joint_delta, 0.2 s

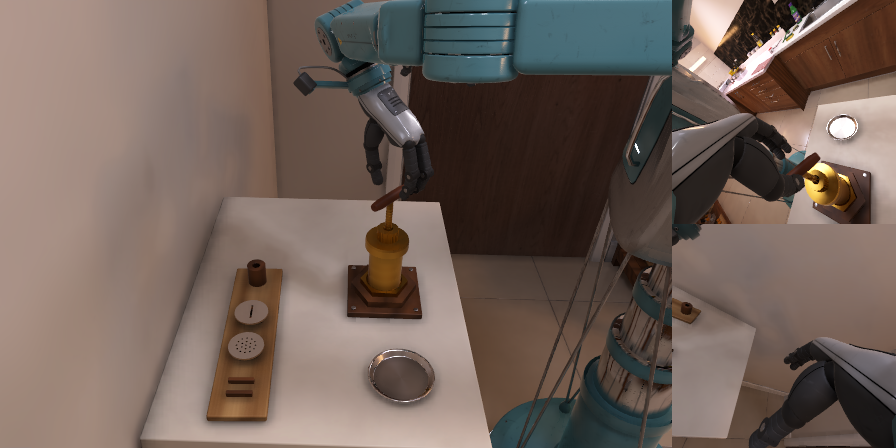R joints 76 27 -75 115 41 -97 79, 468 -67 290, 0 0 -100, 100 0 0, 96, tips 15 -13 123, 21 106 124, 4 106 125. L joints 91 23 -105 68 113 -107 -151, 443 204 221, -1 -1 -100, 97 -26 -1, 36, tips 17 -22 124, 23 -74 126, 7 -73 125. Torso joints 407. Base. Camera 208 888 657, 35 -74 -58, -90 -44 1

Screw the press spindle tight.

R497500497500496502501500t500501500 L533603521591559509626523t499512500i501490499m499490500 T503 B500500500
